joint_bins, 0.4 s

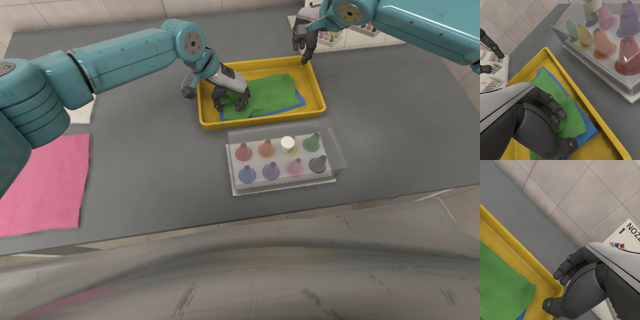R joints 71 48 -71 101 45 -68 52, 569 -231 133, 0 0 -100, 100 5 0, 34, tips 15 22 125, 21 71 126, 4 71 125. L joints 76 7 -91 60 92 -53 -39, 509 -38 29, 0 13 -99, -6 99 13, 33, tips 15 -23 125, 21 -71 125, 4 -71 125. Torso joints 332. Base. Head -9 66. Camera 118 -9 545, 40 -6 -91, -15 -99 0

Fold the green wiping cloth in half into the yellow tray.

128 128 128 128 128 128 128 89 128 128 128 128 128 128 128 128 128 128 130 130 130 129 128 127 88 128 128 128 128 128 128 128 128 128 128 128 128 128 128 128
